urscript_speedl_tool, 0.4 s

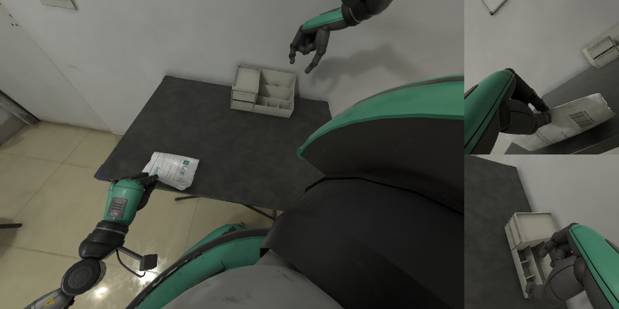R 218 219 471, 0 100 0, -59 0 80, 28, tips 15 16 124, 15 75 125, 7 44 74, -10 40 66, -21 39 60. L -189 425 179, 12 67 73, -7 74 -67, 0, tips 14 -40 125, 16 -53 126, 6 -45 63, -10 -43 56, -22 -42 51. Camera 1276, 7 84 54, 100 -8 0

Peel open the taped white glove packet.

speedl(in_tool([0.000, 0.000, 0.000, 0.00, 0.00, 0.00]), a=5) # right
rq_move(191) # right
set_thumb([0.000, 0.005, 0.000]) # right
set_index([-0.003, -0.004, -0.001]) # right
set_middle([-0.003, 0.000, 0.000]) # right
set_ring([0.000, 0.000, 0.003]) # right
set_little([0.000, 0.000, -0.004]) # right
speedl(in_tool([0.007, -0.119, -0.034, -0.61, 0.03, -0.16]), a=5) # left
rq_move(255) # left
set_thumb([0.000, 0.000, 0.000]) # left
set_index([0.000, 0.000, 0.000]) # left
set_middle([0.000, 0.000, 0.000]) # left
set_ring([0.000, 0.000, 0.000]) # left
set_little([0.000, 0.000, 0.000]) # left
